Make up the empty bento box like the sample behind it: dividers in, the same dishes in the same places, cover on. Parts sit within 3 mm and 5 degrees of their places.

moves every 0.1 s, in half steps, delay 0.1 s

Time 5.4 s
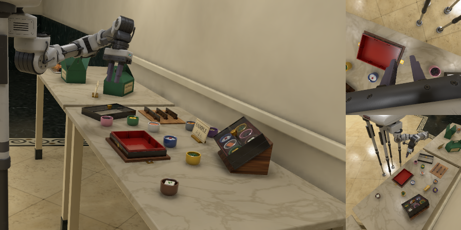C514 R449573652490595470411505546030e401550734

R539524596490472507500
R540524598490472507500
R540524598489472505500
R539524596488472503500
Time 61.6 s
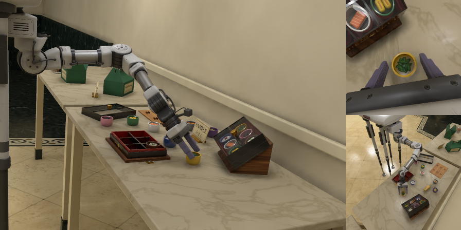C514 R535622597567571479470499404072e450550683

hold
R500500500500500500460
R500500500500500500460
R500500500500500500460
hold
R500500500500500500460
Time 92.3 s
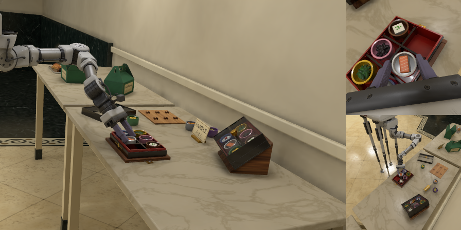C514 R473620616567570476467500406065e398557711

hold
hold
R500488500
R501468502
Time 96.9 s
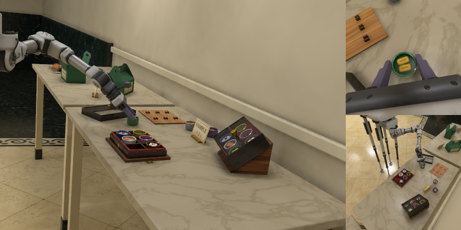C514 R469622702570571505508499400055e350550735

R500488500500500500490
R500468500
R500448496
R501432487e498442490
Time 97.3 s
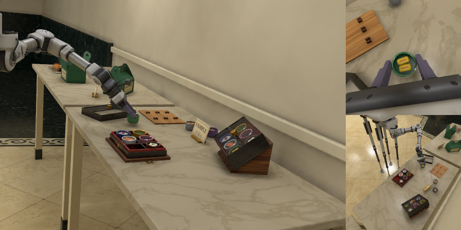C514 R469616702570571505508499400055e350546735

R505434465500504500500e508446488
R508452431500508500500e524470490
R512474408500510500500e542492491
R515490398502512499500e554502488
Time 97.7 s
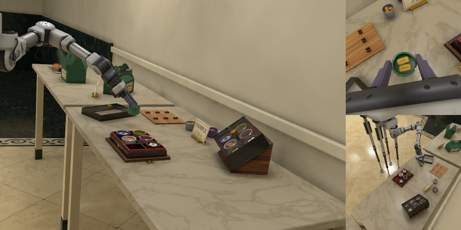C514 R471605688570571502503499400055e355538733

R513498394499514498500e558504484
R511500393499514498500
R511500395500512500500
R513500394500512500500e568508475
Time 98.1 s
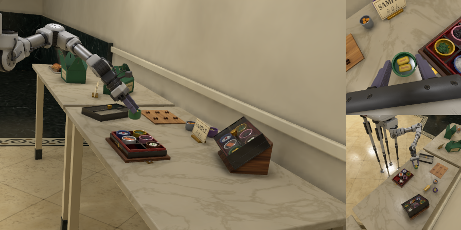C514 R473605665571571495493500400055e368540729

R512500392500514500500e571506467
R511498393500514500500e571506463
R511498395500512500500e570510461
R511500395500512500500e572508454
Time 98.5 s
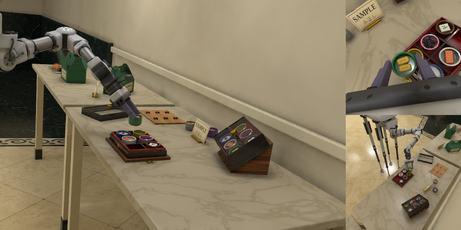C514 R476605642570571488484500401055e384542721

R511500395500512500500e568506451
R511500395499512498500e568510445
R512500397499512498500e564508442
R513500403500512500500
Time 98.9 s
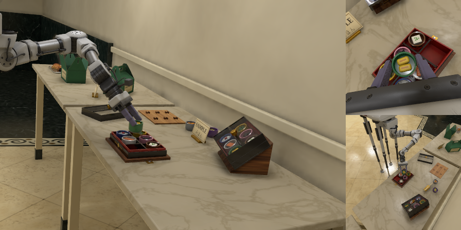C514 R478605619569571482475500403055e399543709

R509502414500512500500
R508504427500510500500
R506506443500506500500
R503510462500504500500
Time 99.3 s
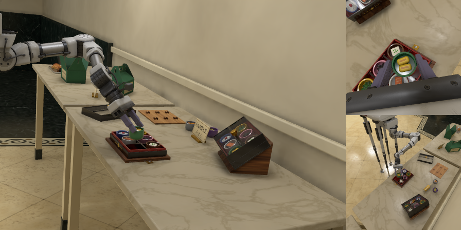C514 R480606603567571478468500405055e408546699

R502510480
hold
R499500498
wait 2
R500512500
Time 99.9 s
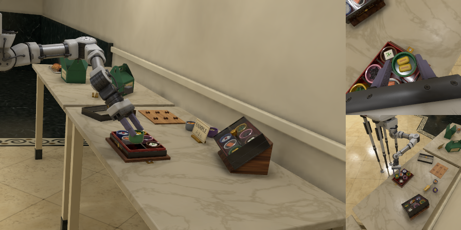C514 R480608600567571477467500405055e409547697

R500524500e502508499
R499534498
R499538498
R500536500
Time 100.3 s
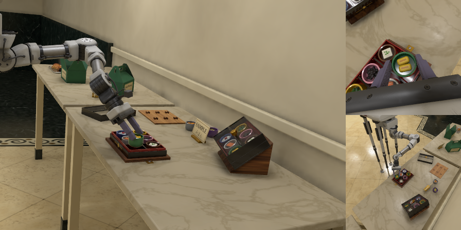C514 R480614600567571477467500405055e410551696

R500530500
R500522500
R500514500
hold
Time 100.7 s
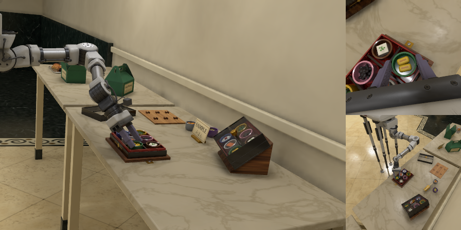C514 R480620600567571477467500405055e411555696

hold
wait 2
R500502500500500500510
R500502500500500500506
hold
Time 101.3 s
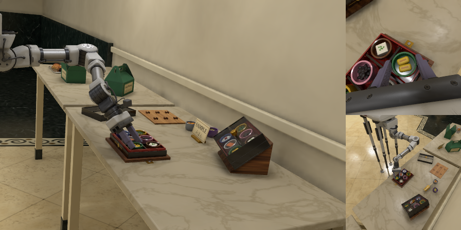C514 R480620600567571477467500405061e411555696

hold
R500488500
R500468500
R495452513e487460514
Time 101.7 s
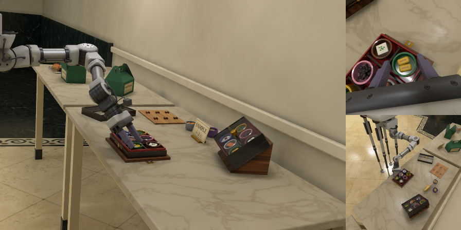C514 R480617600567571477467500405061e410553696

R488450533
R480462561
R473482584
R470496598e428482575
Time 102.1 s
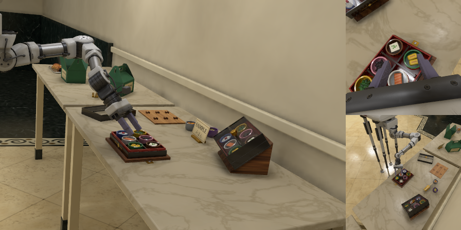C514 R476609612567571477467500405061e401546707

R467500601e419480574
R467502599e414482569
R467502599e412482559
R467502601e407478553
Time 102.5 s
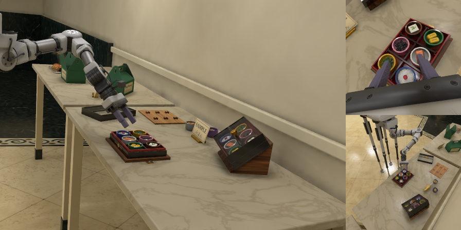C514 R469609634567571477467500406061e383542721

R467500601e406476545
R467500599e407474536
R467500599e407468527
R467502601
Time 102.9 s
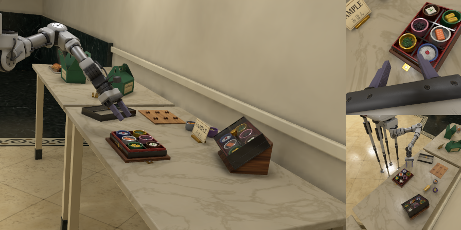C514 R462609656567571477467500405061e362536730

R467500601e409474515
R467500601e412486512
R467500601499498503500e412500512
R467500601e413516511
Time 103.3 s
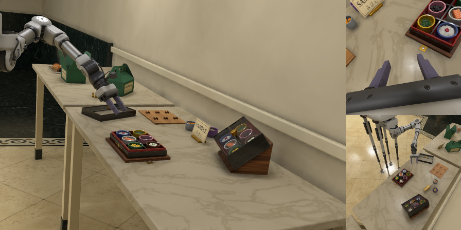C514 R455609678567571477468499405061e342533733

R467502599e422508505
R468502599e430502500
R467500599e428520500
R467500599
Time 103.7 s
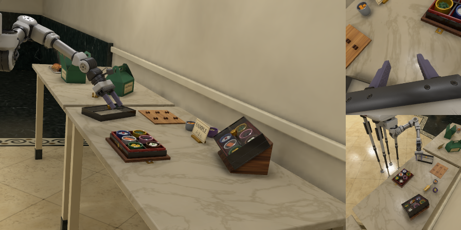C514 R448609700567571477468499405061e326536734

R467500601
R468502597
R470502591
R473504584
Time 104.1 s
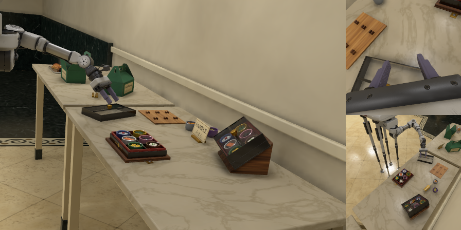C514 R441609721567571477468499405061e313549734

R478504570
R482508554
R488512538
R494512522
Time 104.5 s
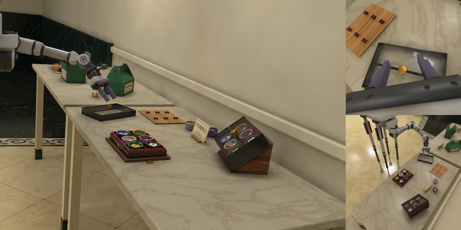C514 R437611734567571477468499405061e309555733

hold
hold
R500500500
hold
R500504500500500500483
